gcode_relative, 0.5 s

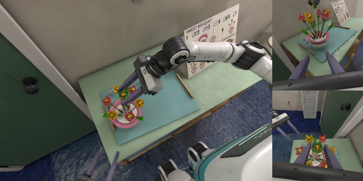R 465 239 273, 13 66 -74, 98 -19 0, 48. L 327 385 109, 67 -60 -44, -67 -74 0, 60. Camera 224 293 765, 43 -20 -88, -46 -89 -2

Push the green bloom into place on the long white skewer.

T1 G91 G1 X0.0 Y0.0 Z0.0 A0.0 B0.0 C0.0 S40.7
